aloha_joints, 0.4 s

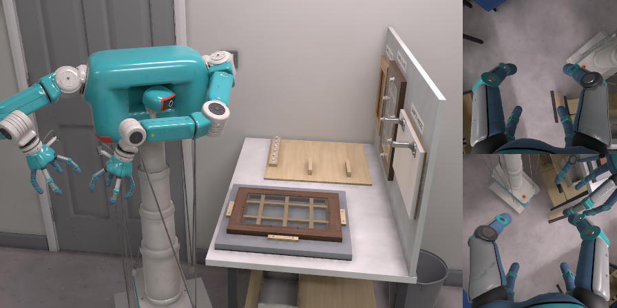R joints 31 69 -19 109 100 -94 41, 394 -332 1067, -6 42 -91, 100 -3 -8, 112, tips 0 -63 123, 63 0 123, 0 62 123, -63 0 123. L joints 75 -3 -61 66 73 -74 77, 405 -187 1009, -4 -40 -92, -100 -1 5, 95, tips 0 54 123, 54 0 123, 0 -55 123, -54 0 123. Torso joints 551. Base. Camera 1843 -208 1769, -87 25 -41, 28 96 -1
[1.308, -0.045, -1.066, 1.147, 1.266, -1.292, 1.352, 0.75, 0.000, 0.054, 0.123, 0.054, 0.000, 0.123, 0.000, -0.055, 0.123, -0.054, 0.000, 0.123, 0.542, 1.200, -0.332, 1.895, 1.747, -1.635, 0.714, 0.88, 0.000, -0.063, 0.123, 0.063, 0.000, 0.123, 0.000, 0.062, 0.123, -0.063, 0.000, 0.123, 0.551, 0.000, 0.000, 0.000]

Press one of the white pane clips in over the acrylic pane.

[1.063, 0.180, -1.184, 1.591, 0.905, -1.106, 1.652, 0.58, 0.000, 0.045, 0.123, 0.036, 0.000, 0.123, 0.000, -0.037, 0.123, -0.035, 0.000, 0.123, 0.535, 1.206, -0.326, 1.901, 1.750, -1.633, 0.714, 0.89, 0.000, -0.063, 0.123, 0.062, 0.000, 0.123, 0.000, 0.063, 0.123, -0.063, 0.000, 0.123, 0.551, -0.002, 0.000, -0.004]
